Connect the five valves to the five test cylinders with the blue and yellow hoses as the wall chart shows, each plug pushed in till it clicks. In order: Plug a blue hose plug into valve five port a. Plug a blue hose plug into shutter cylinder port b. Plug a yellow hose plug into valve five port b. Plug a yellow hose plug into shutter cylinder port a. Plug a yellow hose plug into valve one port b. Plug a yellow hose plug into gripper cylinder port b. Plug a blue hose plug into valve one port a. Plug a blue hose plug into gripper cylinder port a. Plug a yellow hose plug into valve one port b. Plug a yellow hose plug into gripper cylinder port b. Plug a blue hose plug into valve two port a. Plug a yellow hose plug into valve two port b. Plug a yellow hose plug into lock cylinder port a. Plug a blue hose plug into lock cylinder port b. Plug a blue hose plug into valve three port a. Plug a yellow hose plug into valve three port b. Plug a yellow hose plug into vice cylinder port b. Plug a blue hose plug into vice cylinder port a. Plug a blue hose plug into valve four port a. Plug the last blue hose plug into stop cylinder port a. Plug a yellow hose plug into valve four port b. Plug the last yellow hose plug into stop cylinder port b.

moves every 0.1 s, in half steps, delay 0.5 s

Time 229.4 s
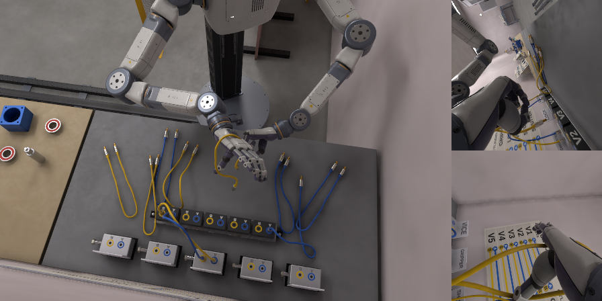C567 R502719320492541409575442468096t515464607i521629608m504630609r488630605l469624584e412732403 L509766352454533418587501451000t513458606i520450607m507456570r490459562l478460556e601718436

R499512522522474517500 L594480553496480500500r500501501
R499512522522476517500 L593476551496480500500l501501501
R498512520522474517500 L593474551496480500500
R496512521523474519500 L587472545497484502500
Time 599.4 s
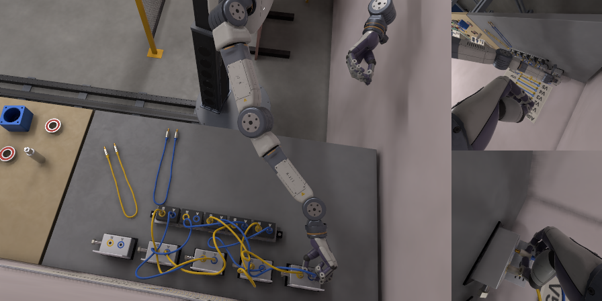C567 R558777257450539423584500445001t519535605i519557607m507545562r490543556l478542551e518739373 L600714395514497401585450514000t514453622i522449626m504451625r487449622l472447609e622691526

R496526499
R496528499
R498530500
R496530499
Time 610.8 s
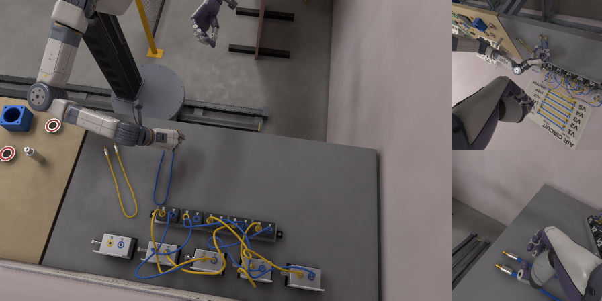C567 R444788382506595530600496491011t518528606i518565608m507543575r490540566l478539560e343746401 L484714431528497404583450525000t514453622i522449626m504451625r487449622l472447609e487691564

R518492509496504483500t497485505i497517506
R523492513494506476500t498483513i498520516e487526523
R524494514493506475500t499483515
R522506511496504483500
R517516507i500503501
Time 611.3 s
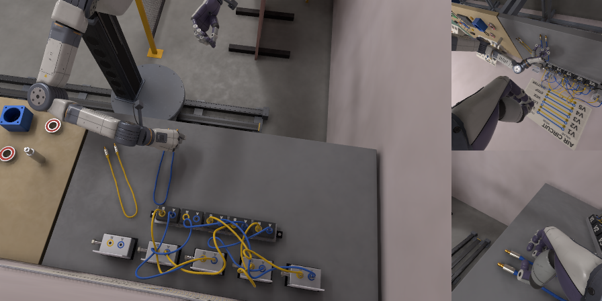C567 R444789382506595529600496491011t518528606i518565608m507543575r490540566l478539560e342747402 L484714431528497404583450525000t514453622i522449626m504451625r487449622l472447609e487691564

R509520504t500499501
R502516501t500499500
R487510501t500499500
R475504503
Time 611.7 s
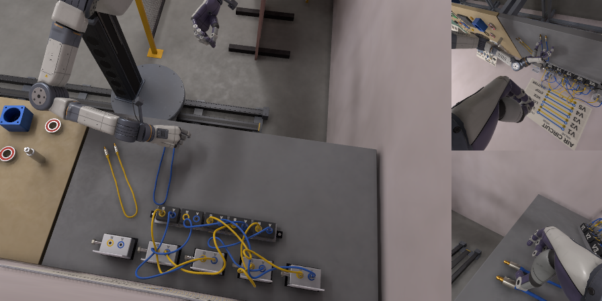C567 R449788385522594525597481488043t515507621i515587623m507543575r490540566l478539560e340751405 L484714431528497404583450525000t514453622i522449626m504451625r487449622l472447609e487691564

R470502505
R471500503499500502500t499500499i500496496
R482490497502500512500t500507492i501488484
R494480489507498520500t500510484i501489485
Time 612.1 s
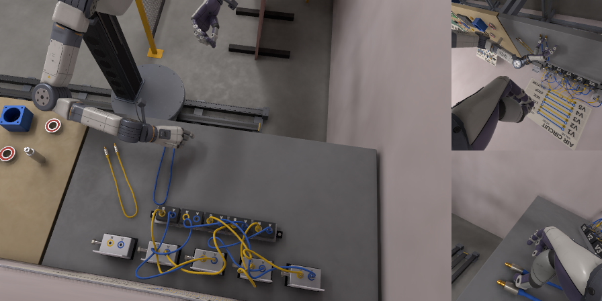C567 R451791385523594525597479487046t516505623i515589624m507543575r490540566l478539560e341754407 L484714431528497404583450525000t514453622i522449626m504451625r487449622l472447609e487691564

R499484480508498523500t500510486i501491490
R498500478507500520500t500508492i501491498
R495504485504500512500t501509498
R496502494t502510499i501495500
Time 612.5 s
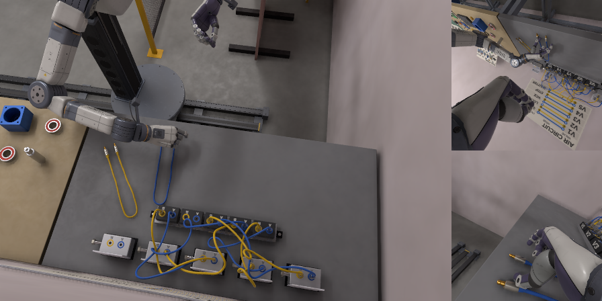C567 R445791386522594525597481487043t516507622i515585621m507543575r490540566l478539560e337754409 L484714431527497404583450525000t514453622i522449626m504451625r487449622l472447609e487691564

Rt500503499i500499499
Rt500501498i501494497m500500498r500500498l501500498
Rt500499500i500497500m499500500r500500499l501500500
Rt501502500r500500501
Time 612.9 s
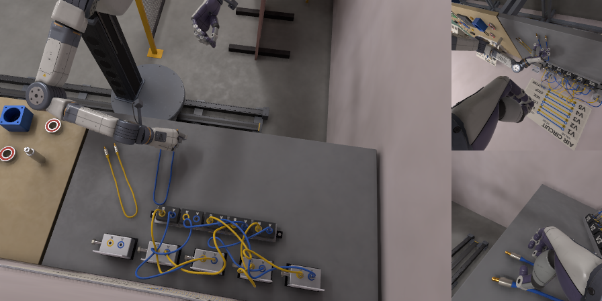C567 R444789382508595530599496487022t516520607i517571608m507543575r490540566l478539560e341747403 L484714431528497404583450525000t514453622i522449626m504451625r487449622l472447609e487691564

R502502501499500502500t500501500i500500501m500500501r500500501
R505512509497502501500t500503500i500498500
R509522516495502502500t500503499i501496499m500500499r500500499l500500499
R509532521493502501500t501509497i502491496m500500497r500500497l500500498
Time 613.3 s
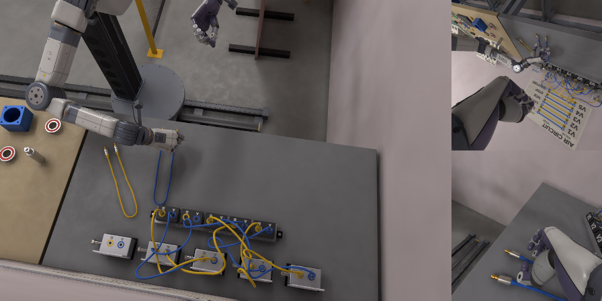C567 R443789382507595530599496488014t517526606i518565606m506543574r490540565l479539559e341747402 L484714431528497404583450525000t514453622i522449626m504451625r487449622l472447609e487691564

R508536518493502501500t500501500i500499500m500501500r500500499l500500499
R505532515t500504499i500496499m500500499r500500499l500500499
R503524510t500498502i499504502m500500502r500500502l500500501
hold
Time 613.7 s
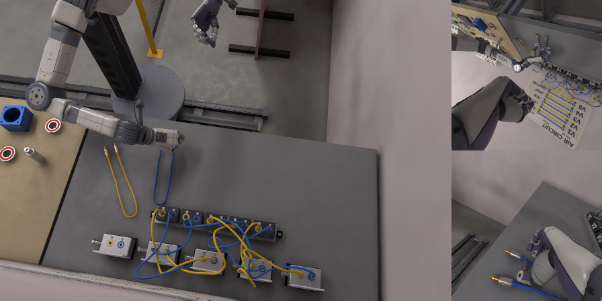C567 R444791383507596529599497487011t517528606i518564607m506543574r490540566l479539560e341746402 L484714431528497404583450525000t514453622i522449626m504451625r487449622l472447609e487691564

Rt500497502i499504502
Rt500503502i500496501
hold
Ri501495500
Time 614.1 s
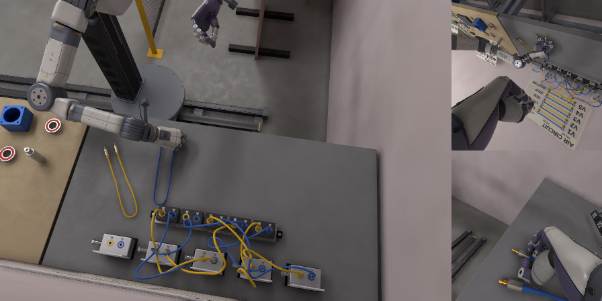C567 R445797386506597525599497486003t517533605i518559606m506543573r490540565l479539558e341749403 L484714431528497404583450525000t514453622i522449626m504451625r487449622l472447609e487691564

R500506500t500500499i501498498
Rt501506496i502493495m500500498r500500498l500500499
Rt501512494i502488493m500500497r500500497l501500497
Rt501514494i502487493m500500497r500500497
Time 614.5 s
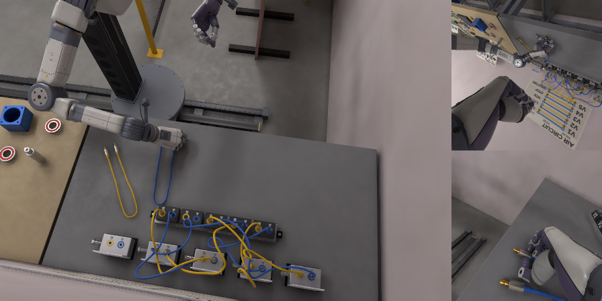C567 R445798387506597525599497486004t518533606i518561608m506543574r490540566l479539559e341749403 L484714431528497404583450525000t514453622i522449626m504451625r487449622l472447609e487691564

Ri502487493m500500497r500500497l501501497
Rm500500497r500500497
R500502500t502514493i502487493m500500497r500500497l500500498
R498500499m500500497r500500497l500500498
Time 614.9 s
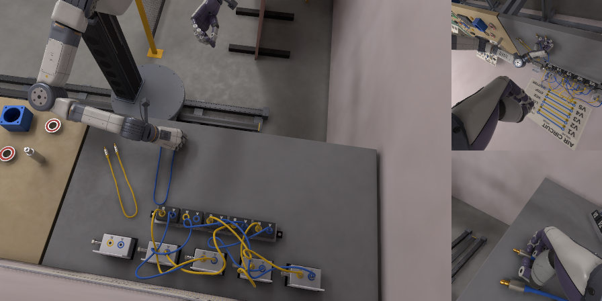C567 R445798387506597525599497486001t518535605i519559607m506543573r490540565l479539559e341749403 L484714431528497404583450525000t514453622i522449626m504451625r487449622l472447609e487691564

R498496499
R500490500t502512494i503488494m500500497r500501497l500501498
R500480500t501508496i501492496m500500497l500501498
R500474500t501505497i499494497
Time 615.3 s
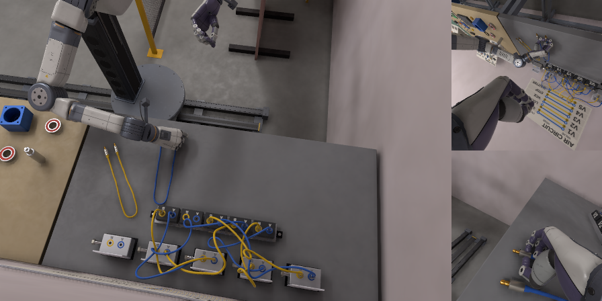C567 R445798387506597525599497486000t518535605i521558607m506543569r490540561l479540555e341749403 L484714431528497404583450525000t514453622i522449626m504451625r487449622l472447609e487691564

R500480500m500501498r499501499l500501499
Rl500501499
Rm500501499r500501499
hold
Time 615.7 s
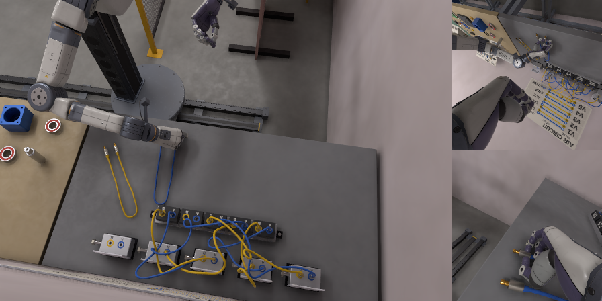C567 R445796387506597525599497486000t518535606i524557607m506543565r490540558l479540553e341749403 L484714431528497404583450525000t514453622i522449626m504451625r487449622l472447609e487691564

R500498500t501507497r500502499
R503482497498500499500t501509496i501492496
R510462496491500501500
R522450489480500503500t501511495i501490495
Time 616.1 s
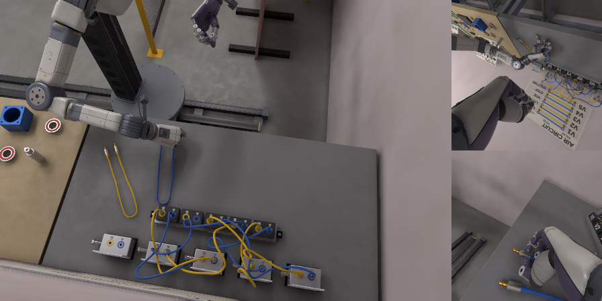C567 R445793387506597525599497486001t518535606i519558607m506544563r490541557l478542551e341747403 L484714431528497404583450525000t514453622i522449626m504451625r487449622l472447609e487691564

R530444484469500503500e517452468
R536450480462498502500
R538460481462498504500
R539466479462498504500
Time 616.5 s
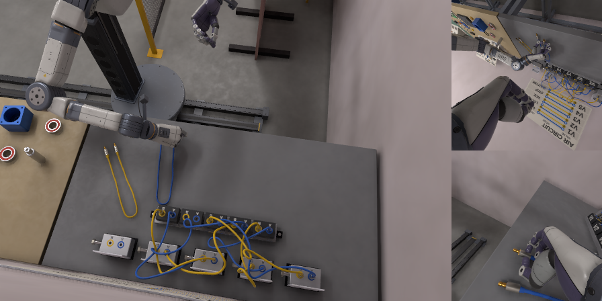C567 R446791386506597524599497486001t518535605i519558607m506545563r490543556l478542551e341747402 L484714431528497404583450525000t514453622i522449626m504451625r487449622l472447609e487691564

R537470478460498503500 Li497516493
R534476479460498503500
R534478479462498504500 Li496515493
R535480477462498504500 Lt503484492i495510495m501505497
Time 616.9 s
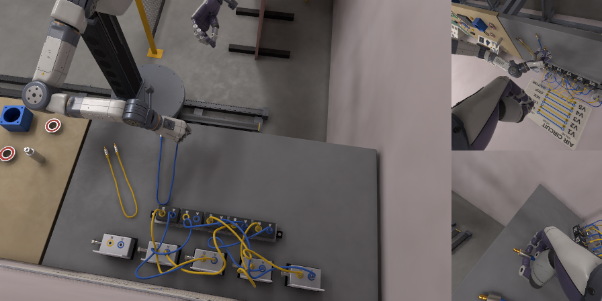C567 R452781382504600503599496488001t518535606i518558608m506545563r490543556l478542551e344738397 L484714431528497404583450525000t514453622i522449626m504451625r487449622l472447609e487691564

R534482475460498503500 Li495508496
R534486475459498505500t502511494 Lt504483491i496510495m501506496
R534486475459498505500t502510495 Li498512494
R534486475462498504500t502513494i503488494 Li496511495
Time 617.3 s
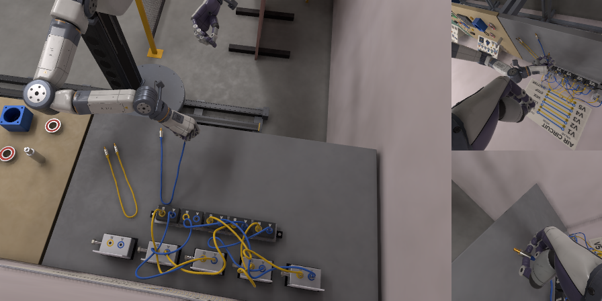C567 R459775377501597475599496490001t518535606i518558608m506545563r490543556l478542551e351729391 L484714431528497404583450525000t514451621i525453625m504451625r487449622l472447609e487691564

R533488472460498503500t501510495i502490495
R532490468460498503500 Lt505484492i499512495
R531490465460498503500t501511494i497489493 Li501511494m501509496
R531492461460498503500t501510495i500490495
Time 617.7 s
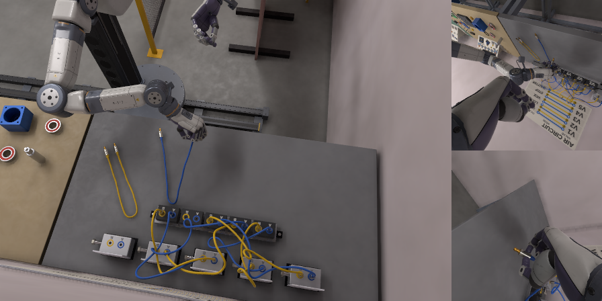C567 R466771371499586449600497492001t518535605i518558608m506545563r490543556l478542551e359734391 L484714431528497404583450525000t515449620i524454624m504450625r487449622l472447609e487691564

R530494458460498503500t501511494i502489494
R531494450460498503500 Li501511495
R533492440462498504500
R531492422473500504500t501512493i502488493
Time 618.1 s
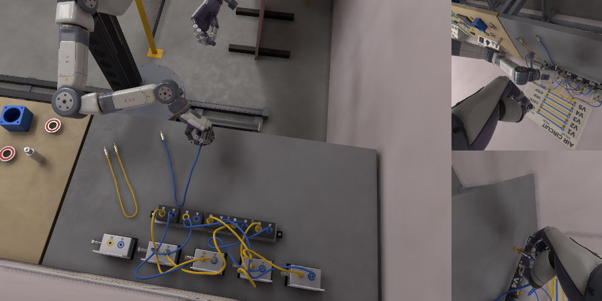C567 R473768364498569428600498494001t519535606i519558608m506545563r490543556l478542551e367741392 L484714431528497404583450525000t511450620i518453624m503448625r487449622l472447609e487691564

R527492405487500501500t501515492i503486492
R511492392t502517490i504484490
R494494392498498499500t502519488i504482488
R466490398t502520487i504481487
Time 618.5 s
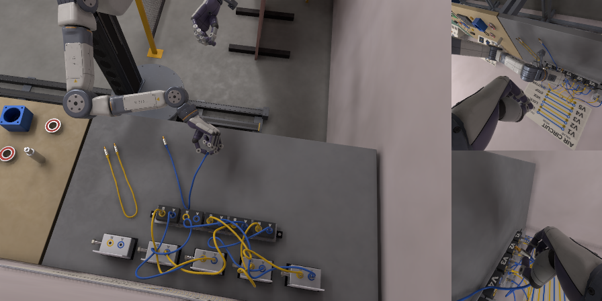C567 R479765353497546411600499496001t519535606i518558608m506545563r490543556l478542551e374746394 L484714431528497404583450525000t511449620i519454624m503448625r487449622l472447609e487691564

R442492408t502521486i505480486
R422502421
R421520440t502518489i504483489
R446542459t501514492i503487492m500501499r500501499l500501499
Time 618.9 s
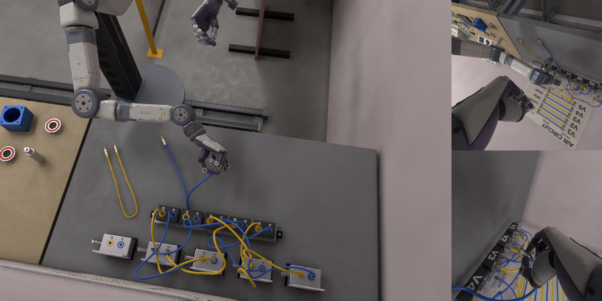C567 R483764334496538407600500496000t519536606i518558608m506545563r490543556l478542551e380746395 L484714431528497404583450525000t512449620i519453624m503448625r487449622l472447609e487691564

R476560469t500509495i502490495
R501548466
R512522455l500499500
R512502455t500511494i502489494m500500501r500499501
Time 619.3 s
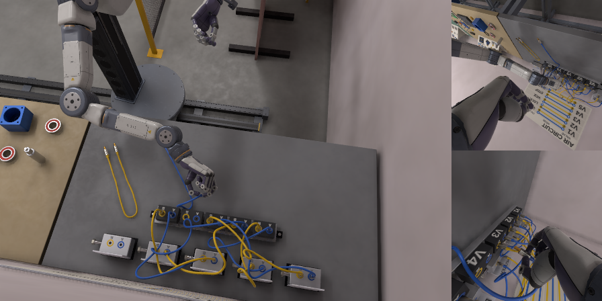C567 R471763316497537407600500496000t519536606i518558608m506545563r490543556l478542551e374740392 L484714431528497404583450525000t512449620i519453624m503448625r487449622l472447609e487691564

R508498469t501513492i503487492l501499501
R503498482
Rt500510495i502490495
R500500500
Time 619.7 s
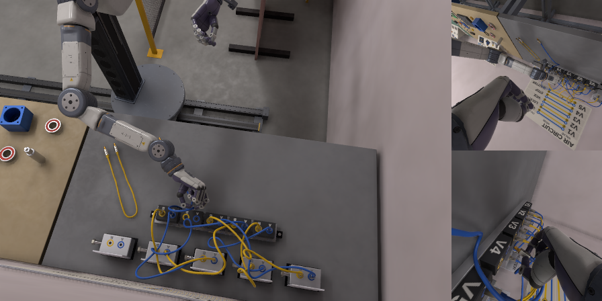C567 R467773308497537407600500497001t519536606i518558608m506546562r490544555l478543550e372741392 L484714431528497404583450525000t512449620i519453624m503448625r487449622l472447609e487691564

hold
hold
R497502497494500504500
R495506491487502510500
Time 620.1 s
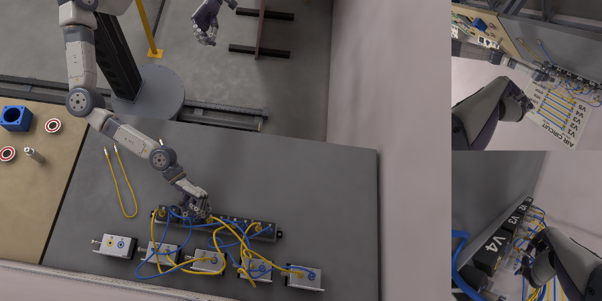C567 R468773302497537407600500496001t519536606i518558608m506546563r490543556l478542551e378741392 L484714431528497404583450525000t512449620i519453624m503448625r487449622l472447609e487691564

R497512492487502510500
R499510497
R499512502
R499510502
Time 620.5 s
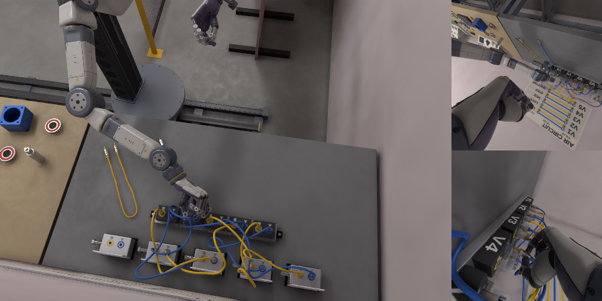C567 R468773303497537407600500497001t519535606i518558608m506546563r490543556l478542551e378741392 L484714431528497404583450525000t512449620i519453624m503448625r487449622l472447609e487691564

R499510502
R502510501
R503510503506500500500
R503510508513500499500
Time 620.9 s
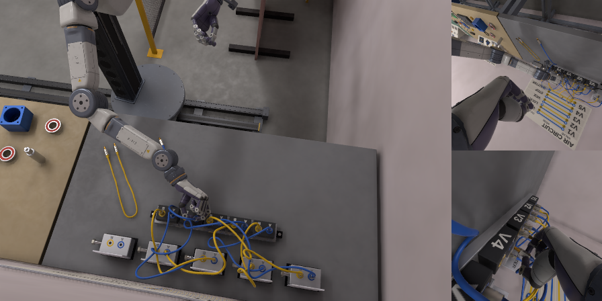C567 R468774301494531405600505496001t519535606i518558608m506546563r490543556l478542551e380743394 L484714431528497404583450525000t512449620i519453624m503448625r487449622l472447609e487691564

R501512509513500499500i502489494
R500516506
R500520504t502513493i503487492
R501524503t502515492i503485491
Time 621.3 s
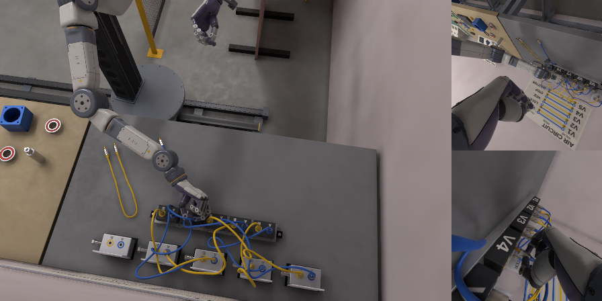C567 R468777302494531405600504495001t519535606i518558608m506546563r490543556l478542551e380745394 L484714431528497404583450525000t512449620i519453624m503448625r487449622l472447609e487691564

R500526500t503517490i504483489
R498528499t503519489i504481487
R498530499t505521487i505479485
R499536497
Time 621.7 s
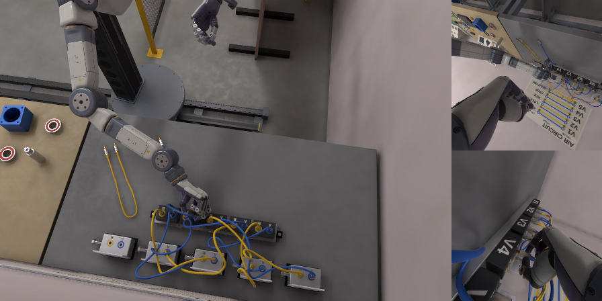C567 R468778303495537407600504496001t518535606i518558608m506546563r490543556l478542551e380743393 L484713432528497404582450525000t512449620i519453624m503448625r487449622l472447609e487691564

R497530497
Rt505521487
hold
hold
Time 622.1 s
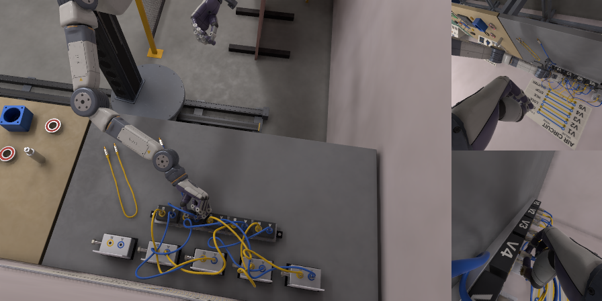C567 R468780304495537407600503496001t516536606i518558609m506546563r490543556l478542551e381744394 L484713432528496404582450526000t512449620i519453624m503448625r487449622l472447609e487691564

R498514499
R500502500t504515492i504484490
R500500500t501505497i501494497
Rt500499500i500501500
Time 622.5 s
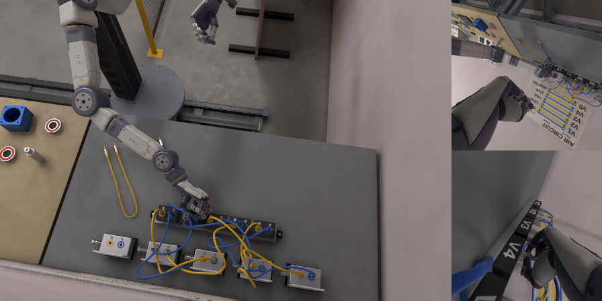C567 R468781304495537407600503496001t515536606i518558609m506546563r490543556l478542551e381745395 L484713432528496404582450526000t512449620i519453624m503448625r487449622l472447609e487691564

Rt499497500i499503500
Rt499495500i499505499
Rt500493501i499506499m500499505r500498504l500499504
Rt502497500m500498507r500499503l500499503
R500498500t502499500i500501499m500498507r500498507l500498506
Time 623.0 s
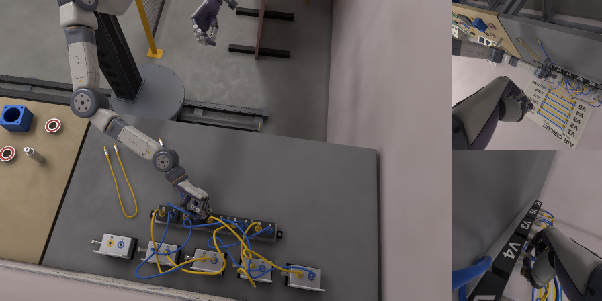C567 R468780304495538408600504496001t516536606i518558609m506546563r490543556l478542551e380744394 L484714431528497404583450525000t512449620i519453624m503448625r487449622l472447609e487691564

R500496504t501495500i499505500m500500506l500500503
R501490518t499485505i498517505m500500504r500500504l500500503
R502484533502500501500t499482513i498524517m500500503r500500502
R503472546511502500500t499477516i499524515r500500502l500500502
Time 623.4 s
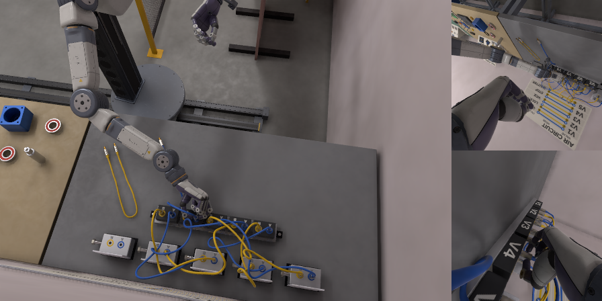C567 R468781304494537407600504496009t515530606i518563608m506545564r490542557l478541552e380744394 L484714431528497404583450525000t512449620i519453624m503448625r487449622l472447609e487691564

R502464555520504499500t502482512i500514508
R503460551530506499500t500488505i500507502l501499502
R502462544537508500500t499496501i500501501l501499501
R500462537539508499500t498499500
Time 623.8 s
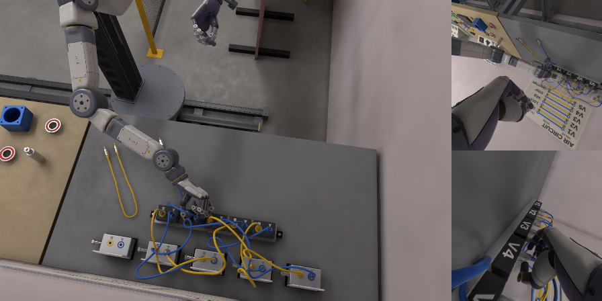C567 R468780305495537407600504496020t516523608i516572610m506544573r490541564l478540557e379744394 L484714431528497404583450525000t512449620i519453624m503448625r487449622l472447609e487691564

R497464533541508499500
R494464530541508499500
R493464527541508499500
R492468525539508499500
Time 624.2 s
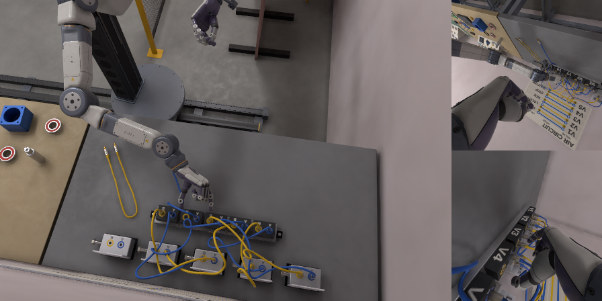C567 R468774315492548413600505494057t517498624i515597625m506543574r490540566l478540559e374739391 L484714431527497404583450525000t512449620i519453624m503448625r487449622l472447609e487691564

R488470523539508499500
R486476524539504499500
R482476523537498500500t500506500i500495500
R480480524535488499500t501509496i500489493
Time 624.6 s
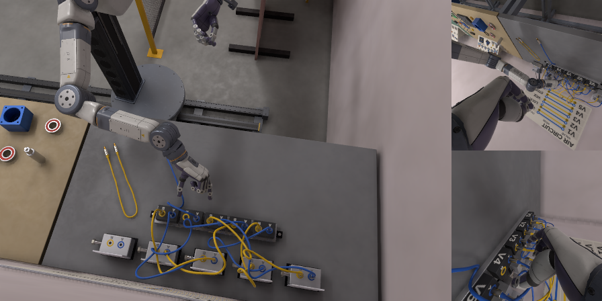C567 R468767323488571430599506490058t515497624i515597626m506543574r490540566l479539560e374733389 L484714431528497404583450525000t512449620i519453624m503448625r487449622l472447609e487691564

R477482525535482499500t500512489i500490491
R477486525532478500500t501513483i501488483
R477488525532478500500t501510487i501490488
R476492527532478500500t501512492i501490492
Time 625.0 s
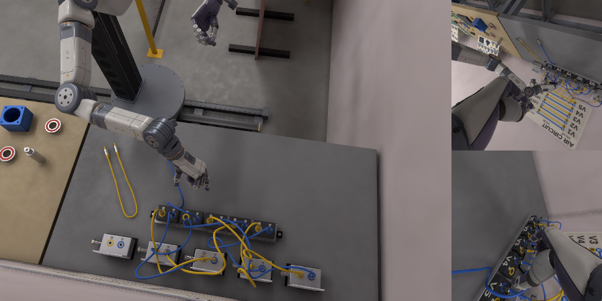C567 R466762329486587453599509488058t515497624i515597626m506543574r490540566l479539560e376730388 L484714431528497404583450525000t512449620i519453624m503448625r487449622l472447609e487691564

R475494529535476499500t501510497i501491498
R475496531535476499500t501510499i501495500
R474498533532478500500i501495500
R471498534532478500500t500499500i500499500
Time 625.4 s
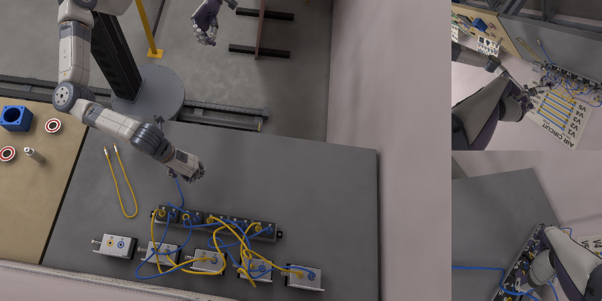C567 R461758335491596474600510501035t516512614i515582615m506543574r490540566l479539560e375727388 L484714431528497404583450525000t512449620i519453624m503448625r487449622l472447609e487691564

R468502537532478500500t500499499i501493498m500500498r500500499l500500499
R463506543532478500500t500501500i500498500m500500501r499500500l501500500e492500499
R461512549530480501500t500501500i500498500m500500501l501500500e473502502
R459518548519488501500t500507498i501493498m500500498r500500498l500500498e444494499
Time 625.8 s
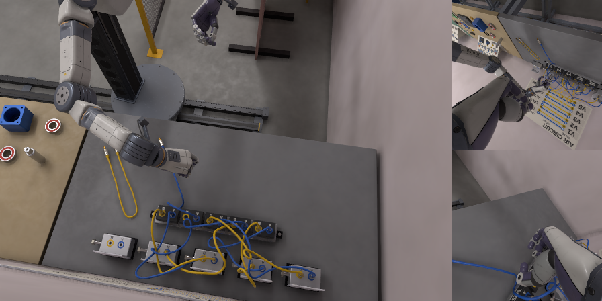C567 R456757342494600496598507520016t517525606i517570608m506543574r490540566l479539560e377727388 L484714431528497404583450525000t512449620i519453624m503448625r487449622l472447609e487691564

R461524549t500501500i500498500m500501500r501500500l499500500e420488500
R461528549i500502501m500500501r500500501l500500501
R467530545
R477532532
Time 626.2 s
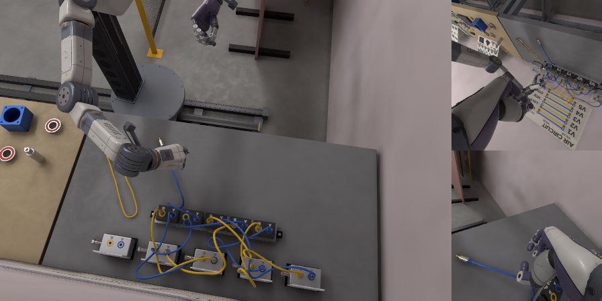C567 R450757351494598517593500536012t517527606i518565607m506543573r490540565l479539559e377727388 L484714431528497404583450525000t512449620i519453624m503448625r487449622l472447609e487691564

R484534524
R485534520
R485534522e473468502
R482544523e474496507
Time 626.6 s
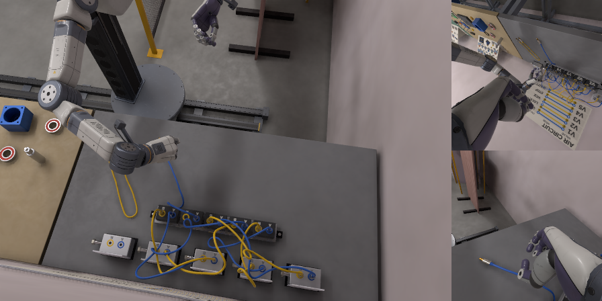C567 R442761361492597525591497541009t517529606i518563607m506544574r490540565l478539559e363725388 L484714431527497404583450525000t512449620i519453624m503448625r487449622l472447609e487691564

R481564527e477530510
R481574525e480544511
R488568519e487536510
R492554514
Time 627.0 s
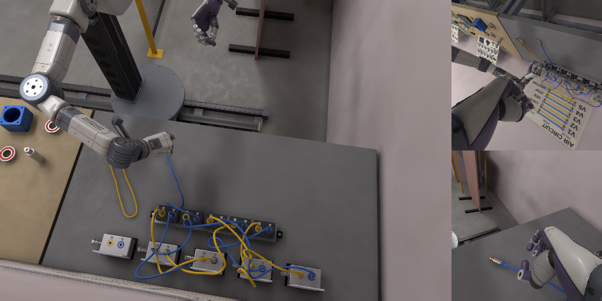C567 R437768367492597525591497541011t517529606i518565608m506543574r490540566l479539560e354718388 L484714431527497404583450525000t512449620i519453624m503448625r487449622l472447609e487691564

R496540511
R497524507
R499512502
hold
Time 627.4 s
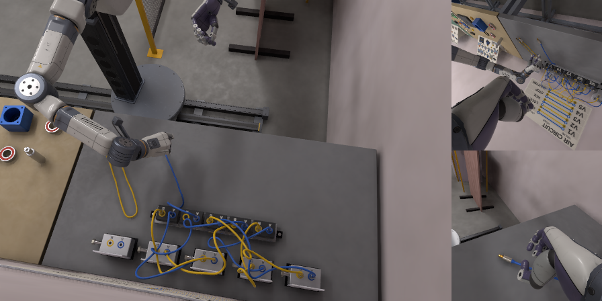C567 R434780372492597525591497541011t517529606i518565608m506543574r490540566l479539560e350721390 L484713431528497404583450525000t512449620i519453624m503448625r487449622l472447609e487691564

hold
hold
R499514508t500501500i500499500
R498528516t500504499i500496499m500500498r500500498l500500498
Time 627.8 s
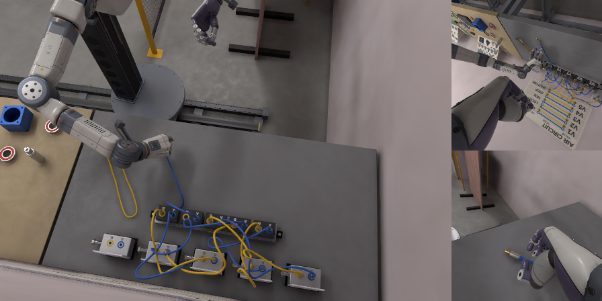C567 R433788374492597525591497541011t517529606i518565608m506543574r490540566l479539560e349725391 L484714431528497404583450525000t512449620i519453624m503448625r487449622l472447609e487691564

R497538518501500498500t500502499i500498499m500500499r500500499l500500499
R498538516t501505498i501496498m500500498r500500498l500500498
R499532513t500499501i500501501m500500501r500500501l500500501
R499520508
R499512502
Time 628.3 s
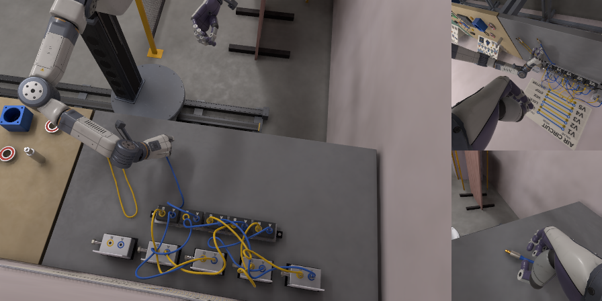C567 R433789375492597525591497540010t517529606i518565608m506543574r490540566l479539560e349726391 L484714431528497404583450525000t512449620i519453624m503448625r487449622l472447609e487691564

R499506502
hold
Rt500504501i500495500
hold
